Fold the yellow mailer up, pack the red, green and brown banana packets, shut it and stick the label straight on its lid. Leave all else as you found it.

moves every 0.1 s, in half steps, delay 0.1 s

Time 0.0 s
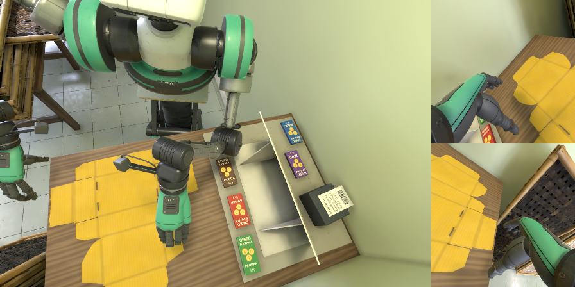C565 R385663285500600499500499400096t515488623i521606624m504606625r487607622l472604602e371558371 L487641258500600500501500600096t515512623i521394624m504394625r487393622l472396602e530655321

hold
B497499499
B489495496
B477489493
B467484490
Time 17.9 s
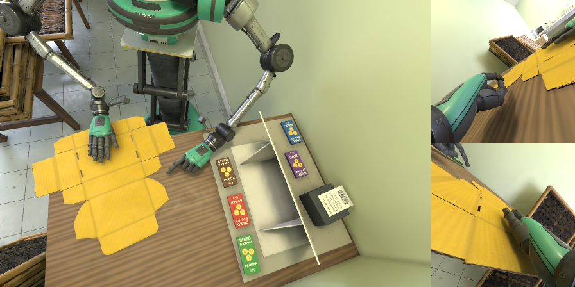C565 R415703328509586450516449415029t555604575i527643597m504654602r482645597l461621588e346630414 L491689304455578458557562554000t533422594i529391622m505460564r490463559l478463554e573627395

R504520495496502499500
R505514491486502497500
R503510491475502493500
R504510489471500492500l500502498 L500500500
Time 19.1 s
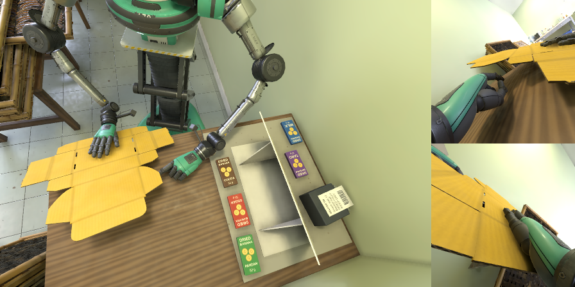C565 R417706321518553417507415448029t554605574i527644596m504654601r482645597l461622586e360644412 L478691297449575459559566547000t533422594i529391622m505460564r490463559l478463554e565630385

R503506499504500501500t502499500l499501496 L433510462494512504500
R501506504515500505500t503499501m500499500l499501497 L457506477497508503500
R497504509530502510500m500499502l500500501 L486502493
R495504513538502513500i499499502m500499502l500501501e465470509
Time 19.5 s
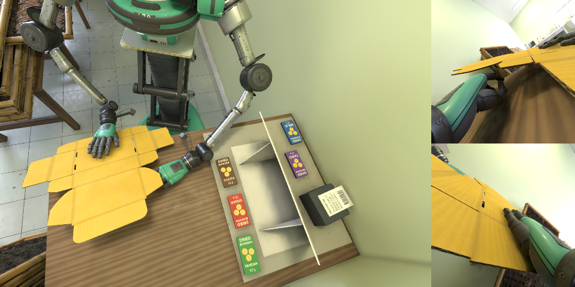C565 R417706322518559421508419442030t555604574i527644596m504654600r482645597l460623583e358643413 L466692291444573461560569541000t533422594i529391622m505460564r490463559l478463554e553633375

R495502513538500513500l500499502
R495498515538500511500r500499502 Li499499499
R494494517539500509500t501499501
R494492519539498509500i500497503m500497503
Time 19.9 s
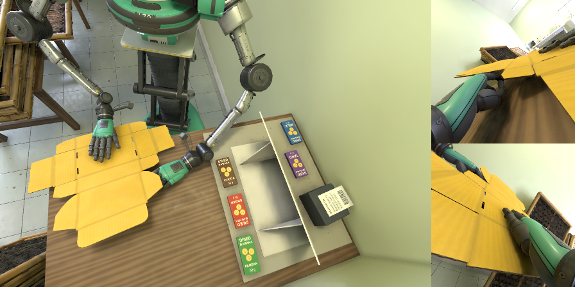C565 R416706326512578439513438423031t556604574i527645595m504655600r482646596l460623585e351637415 L466692291444573461560568542000t533422594i529391622m505460564r490463559l478463554e553633375

R493496521539498509500t499500500r500497504 L500498500
R495512521539498509500m500495505r500495505
R495528521535498508500m500496505
R496528518524500504500r500495505 Li501498499
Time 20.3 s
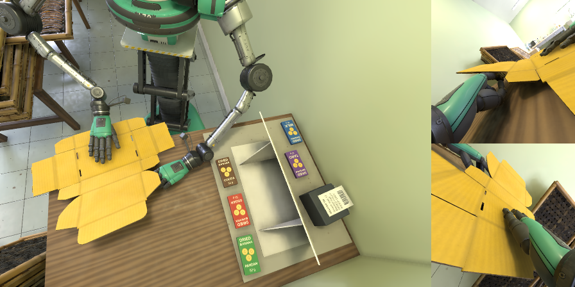C565 R415705330508590457516456412032t556603575i527646594m504656598r482647595l460623585e346630414 L466692291444573461560568542000t533422594i528391622m505460564r490463559l478463554e553633375

Rt499501500i500496505r500496504
Ri500495506m500495507r500495506
Rt500500501i500494507m500494508r500495506l501499502
Ri500493508m500493509 L497496501
